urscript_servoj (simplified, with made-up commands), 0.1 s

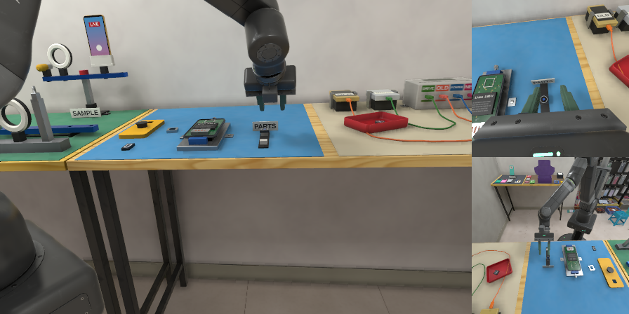R joints 15 40 78 53 40 98, 681 -92 945, 62 36 -70, 51 -86 1, 40. Torso joints 417. Camera 23 -518 1100, 72 61 -35, 63 -78 -6
servoj([0.2684, 0.6996, 1.3545, 0.9317, 0.6952, 1.7120])
rq_move(163)
set_torso([0.417])

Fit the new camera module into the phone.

servoj([0.2624, 0.6911, 1.4077, 0.9852, 0.6866, 1.6429])
